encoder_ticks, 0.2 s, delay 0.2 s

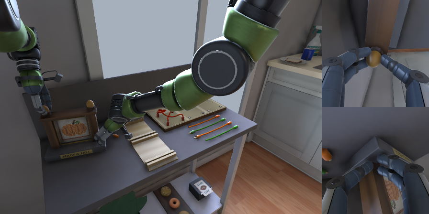R joints -26 14 49 -48 -35 -52, 586 16 47, 39 48 -79, -60 78 17, 6, tips 0 -12 145, 12 11 146, -12 11 146. L joints -5 44 35 -3 -109 -7, 660 177 193, 16 -4 -99, -97 20 -16, 15, tips 0 16 143, 12 -16 146, -12 -17 146. Torso joints 833. Base. Camera -40 125 518, 75 -46 -48, -52 -85 1
1749,2209,2611,1507,1645,1461,6,0,-12,145,12,11,146,-12,11,146,1995,2545,2445,2008,807,1967,15,0,16,143,12,-16,146,-12,-17,146,833,0,0,2048

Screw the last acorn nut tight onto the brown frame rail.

1746,2217,2582,1480,1652,1489,10,0,-13,145,12,17,150,-12,11,146,1971,2495,2537,1751,926,1381,0,0,-13,127,12,9,134,-12,9,134,832,0,0,2048
